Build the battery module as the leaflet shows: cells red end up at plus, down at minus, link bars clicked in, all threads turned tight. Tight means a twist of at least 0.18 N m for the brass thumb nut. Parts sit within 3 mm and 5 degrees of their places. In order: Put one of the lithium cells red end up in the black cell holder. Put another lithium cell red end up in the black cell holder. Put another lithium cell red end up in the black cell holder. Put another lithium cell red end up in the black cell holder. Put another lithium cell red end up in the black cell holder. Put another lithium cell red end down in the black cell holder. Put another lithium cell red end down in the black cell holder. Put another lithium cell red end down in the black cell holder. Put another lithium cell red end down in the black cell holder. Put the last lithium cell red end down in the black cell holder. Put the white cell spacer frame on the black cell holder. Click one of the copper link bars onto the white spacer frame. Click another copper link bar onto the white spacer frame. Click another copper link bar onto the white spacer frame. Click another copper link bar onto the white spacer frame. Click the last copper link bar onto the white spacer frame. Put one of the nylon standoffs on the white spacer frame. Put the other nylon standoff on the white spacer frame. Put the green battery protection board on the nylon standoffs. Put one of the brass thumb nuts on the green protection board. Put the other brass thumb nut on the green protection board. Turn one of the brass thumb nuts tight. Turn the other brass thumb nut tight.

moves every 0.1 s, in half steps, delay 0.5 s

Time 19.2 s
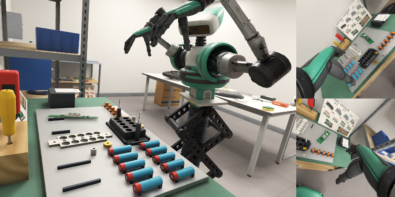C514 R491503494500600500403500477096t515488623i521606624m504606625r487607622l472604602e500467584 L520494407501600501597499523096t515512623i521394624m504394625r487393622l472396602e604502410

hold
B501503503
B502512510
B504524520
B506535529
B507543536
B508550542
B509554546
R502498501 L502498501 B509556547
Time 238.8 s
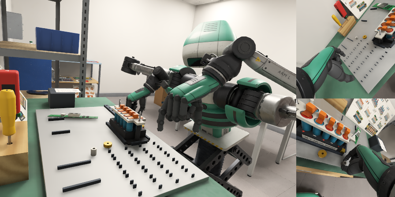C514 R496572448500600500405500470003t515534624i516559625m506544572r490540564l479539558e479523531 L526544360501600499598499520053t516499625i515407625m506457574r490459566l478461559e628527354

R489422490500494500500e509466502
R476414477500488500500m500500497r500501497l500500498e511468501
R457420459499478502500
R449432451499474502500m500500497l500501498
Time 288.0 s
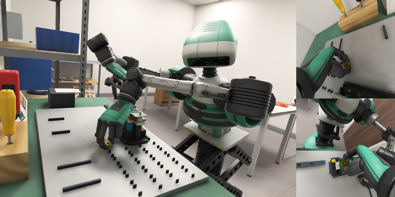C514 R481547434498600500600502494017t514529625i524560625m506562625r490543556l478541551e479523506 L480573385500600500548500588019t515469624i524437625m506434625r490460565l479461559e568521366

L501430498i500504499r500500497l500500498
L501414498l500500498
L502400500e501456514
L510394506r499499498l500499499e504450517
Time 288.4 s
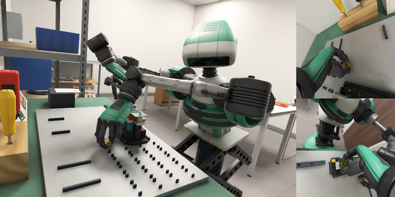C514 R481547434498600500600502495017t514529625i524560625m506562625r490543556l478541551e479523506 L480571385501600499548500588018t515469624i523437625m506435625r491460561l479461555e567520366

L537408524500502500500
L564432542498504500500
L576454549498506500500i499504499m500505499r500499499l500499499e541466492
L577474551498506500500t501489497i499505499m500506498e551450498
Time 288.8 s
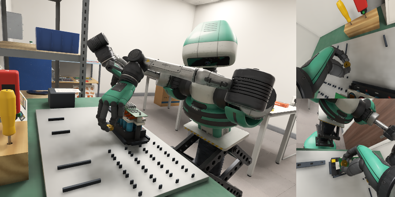C514 R481547434498600501600502495017t514529625i524560625m506562625r490543556l478541551e479523506 L480553385501600499548500588018t515469624i524437625m506435625r491460559l479461553e568513368

L566502543t501487496i499506498r500499499l500499499e547458499
L549526531500502498500m499507497r500499499l500499499e528484495
L525542516e510506491
L507542504r500498499
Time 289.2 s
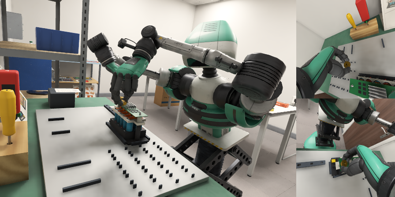C514 R481547434498600501600502495017t514529625i524560625m506561625r490543556l478541551e479523506 L492537392500600498550501586018t515469624i524437625m506435625r490459557l479460552e574505368

L500530500
L500514498t500489497i499504499m500506498
Lt500492498i499503499m500505498
L502502500
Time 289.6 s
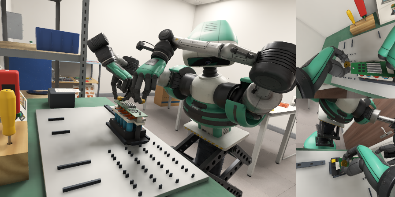C514 R481547434498600500600502495017t514529625i524560625m506561625r490543556l478541551e479522506 L502541399500600497552502585017t515469624i524437625m506435625r490458556l478459551e581500367

hold
hold
hold
L500500500
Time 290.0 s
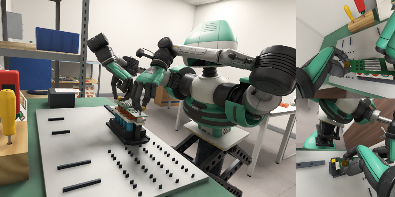C514 R481547434498600500600502495017t514529625i524560625m506561625r490543556l478541551e479522506 L502545399501600497552502585018t515469624i523437625m506435625r490457556l478458551e580502366

L498502500502500501500
L498504500504500501500
L500504500
L500504500
L500506500
L500506500
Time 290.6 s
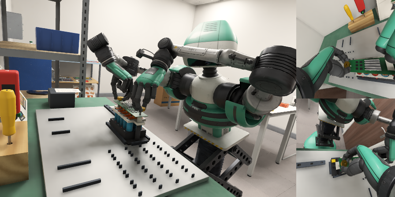C514 R481547434498600500600502495017t514529625i524560625m506561625r490543556l478541551e479522506 L502545399501600498552501586018t515469624i523437625m506435625r490457556l478458551e580502366

L502504500
L502504500
L500504500
L500504500
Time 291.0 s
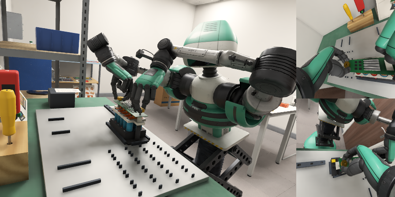C514 R481547434498600500600502495017t514529625i524560625m506561625r490543556l478541551e479522506 L502547400501600499552500586018t515469624i523437625m506435625r490457556l478458551e580503365

L502504500
hold
Lt499490497i500504499
Lt499488497i500505499m500506498
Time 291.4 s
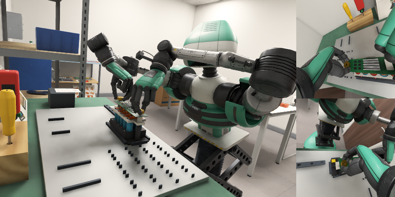C514 R481547434498600500600502495017t514529625i524560625m506561625r490543556l478541551e479522506 L502548400501600499552500586018t515469624i523437625m506435625r490457556l478458551e580503365

Lt499487496
Li499505499m500507498
R500500498 Lt499488497m500506498
R498498499500502498500 L501500498500504498500t499489497
R496498499500504498500t501514496m501496498 L501500498500506498500
R498500499500506498500t501513496 L501500498500506500500
R498500499500508500500t501512497i498492497 L501500498502508500500t499489497i499504499
R500498500500510500500 L501500498502510500500t499490497
R500500500500534500500 L501500498500532500500
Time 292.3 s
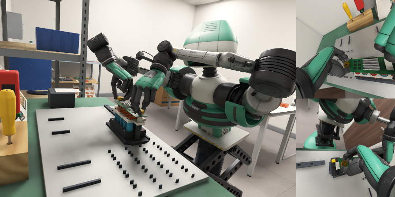C514 R481547434498600500600502494017t514529625i524560626m506562625r490543556l478541551e479523506 L502548400501600499552500585017t515469624i524437625m506435625r490457556l478458551e580504365

R498500499498574500500e493500572 L502500500500574500500e556526467
R498498499499602502500 L502500500500602500500
R500500500500610500500 L503500497500610500500
R498500500498612500500e512488596 L501500498500612500500
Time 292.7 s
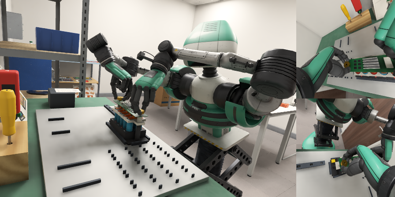C514 R481547434500600500599500490017t514530624i524561626m507563625r490543556l478541551e479523508 L502548400501600500557499582018t515469624i524437625m506435625r490457556l478458551e582504364

R498498500498612500500t503511497 L501500498500612502500
R498498500498610500500e521472567 L501500498502610501500e513540486
R496500501498608500500 L499500496502608501500
R499500502498606500500 L497500497500608502500
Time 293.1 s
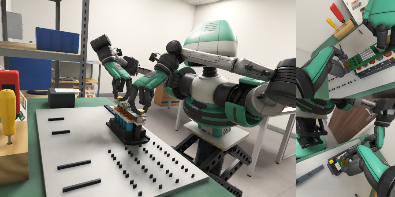C514 R481547434499600501578501437017t513529625i524561625m507563625r490543556l478541551e478523525 L502548400502600499592498539018t515469624i523437625m506436625r490457556l478458551e594512357

R499498502498606500500e515456500 L498500499500608502500
R499498502500608500500 L498500499502608500500
R499498502500610502500e511442452 L498500500502610500500e415506530
R499500502500610502500 L498500500500612500500
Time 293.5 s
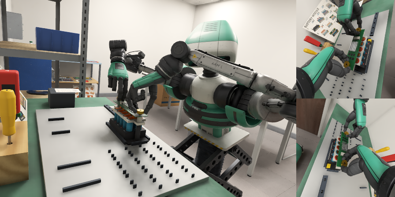C514 R481547434500600501507501400017t514530625i524561625m507563625r490543556l478541551e482517539 L503548400502600499591498458018t515469624i523437625m506435625r490457556l478458551e596521354

R500498502500610502500e514444414 L498498500500612500500t497490497m500505498
R500498502500594500500 L499500502500594500500
R500498502500552502500 L500498502500552500500
hold
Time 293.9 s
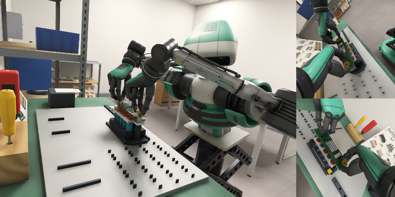C514 R481547434501600500433501426017t514530624i524561625m507563625r490543556l478541551e485507535 L502548400501600499533499406018t516469624i523437625m506435625r490457556l478458551e581525357

hold
hold
hold
L501498504
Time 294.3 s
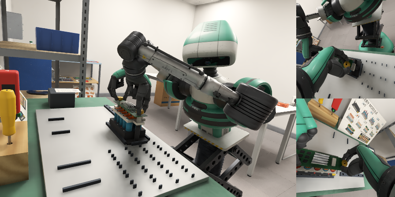C514 R480547434500600500401500489017t514529625i524561625m507563625r490543556l478541551e487499521 L502548399500600500462500407018t515469624i523437625m506436625r490457556l478458551e566525366

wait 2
R500498502500496500500t502510497i499494498 L501498504500498500500t499491498i500503499m500504499
R500498502500486500500t501504499i500497499m500498499 L500498502500488500500t500496499i500501499m500502499
R500498502500454498500t500499500i500501500m500501500e494516543 L500498502500454500500t500500499i500499500m500499500e537498476
R502496500500420498500 L500496502500420500500t500501500
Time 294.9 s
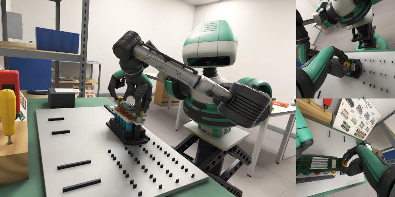C514 R480547434500600500400500491017t515529625i524561625m507562625r490543556l478541551e487499520 L502547399500600500460500408018t514469624i523438625m506435625r490457556l478458551e566525366

R502496500500404500500t499499500i499502500m500502500 L500496502500404500500t500502500i500498500m500498500
R500498502500402500500t499498500i500502500m500502500e492548568 L502496500502402501500t500502500i500498500m500497500e585496462
R500498502500402500500t499496500i500504500m500504500 L502496500502402501500t501501500i500498500m500498500
R500496500498400499500m500502500 L502498501500402500500t501501500i500498500m500501500
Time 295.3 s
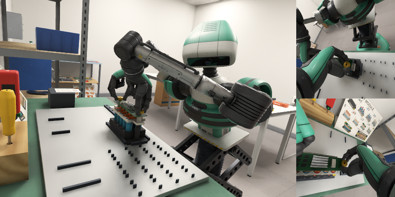C514 R480547434500600500403501475019t516528625i524561625m507563625r490543556l478541551e486500525 L502547400500600499475499403019t514470624i524437625m506435625r490457556l478458551e569525364

R500498500498400499500t500499500 L502500501500402500500t501501500i500498500m500501500r500501502l500501501e565476488
R498500500500402498500i500502500m500501500r500499502l501498503 L500498500500402502500i500498500
R498500500500402500500t500502500r500498506l500498505e485526475 L500498500500402502500m500499500r500502506l501502505
R500500498500402500500r500498504l500499504 L500498502500402500500r500501504l501501504
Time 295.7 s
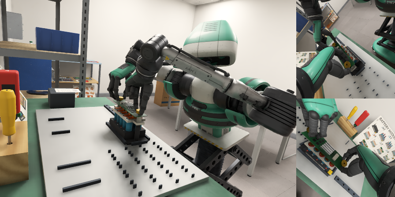C514 R481547434500600501444501417025t515525625i524565626m507566625r490543556l478541551e484510538 L502547400501600499546499411024t514473624i524435625m506432625r490457556l478458551e586524356

R502500500500402498500r500497504l500499502 L500500502502400500500
R502504500500400498500r500498503l500500503 L500502500502400500500r500500502l500500502
R500502498500400500500r500499503e490510418 L500502500500402500500e457456525
R500502500500402500500r500500502l500501503 L500502500500402500500r500500502l500500502
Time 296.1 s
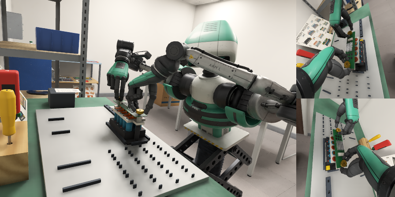C514 R480546434500600501515501401028t515524625i524567625m507568625r490542558l479540553e482518538 L502547400501600499594499465026t514474624i524432625m506433625r490458558l478460552e598518354

R500500500500402500500r500500502l501500502 L500500502500400498500r500500502e434450541
R502502500500408502500r500500502 L500500502500406498500t501501500l500500502
R502502500500442502500 L500500502498442499500r500500502
Rr500501501 L500500502498478499500
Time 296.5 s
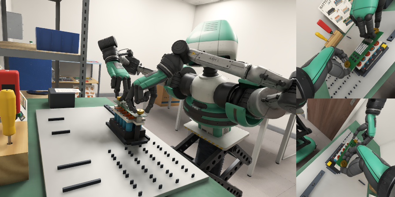C514 R481547434500600500578500438027t515525625i524568625m507568625r490539563l478539557e478523523 L502548400501600500593499537026t514474624i524432625m506432625r490459562l478460556e593510358

R500498502502498501500 L502498500500496498500r500501501l501500501
Lr500501501
L500500502
hold
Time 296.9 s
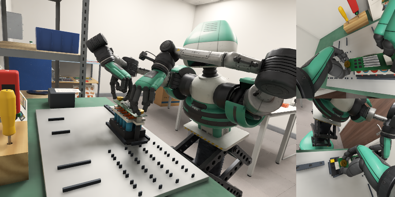C514 R481547434500600499600500494027t515525625i524568625m507568625r490539565l479539559e479523506 L502548400501600500554500584027t515474624i524432625m506432625r490459564l478461558e581502365

hold
L500500500
hold
hold
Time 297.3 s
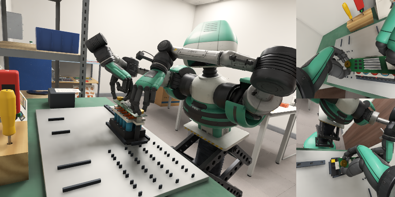C514 R481547434500600500600500495027t515525625i524568625m507568625r490540566l479539559e479523506 L502548400501600499552500585027t515475624i524432625m506432625r490460566l479461559e581502366

R500500500t500504500i500497500m500498501 L500500500500502500500t500498500i500502500m500502500
R500500500500504500500t500506500i500495500m500496501e500496506 L502500500500504500500t500496500i500504500m500504500
R500500500500506500500t500506500i500495500m500495500e500494508 L502500500500506500500i500504500
R500500500500506500500t500501500i500494500m500494500 L502498500500508500500t500496500i500504500m501504500
R502498501498508500500t501504499i499498499m499499499 L500496502500508500500t500501500i500499500m501504500
R502500501500518500500t501508498i499497499m499498499r500500499l500500499 L500500502500516500500
